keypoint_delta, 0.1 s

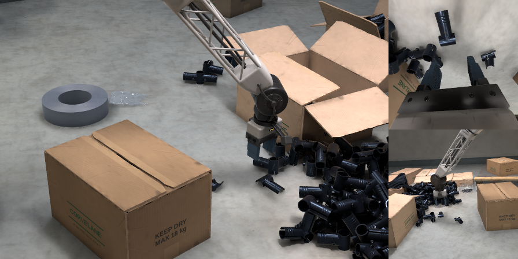R 201 971 1639, -6 100 6, -74 0 -68, 56. Camera 1085, 0 48 88, 100 -1 0

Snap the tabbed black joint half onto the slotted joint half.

R512526500501501500501501500
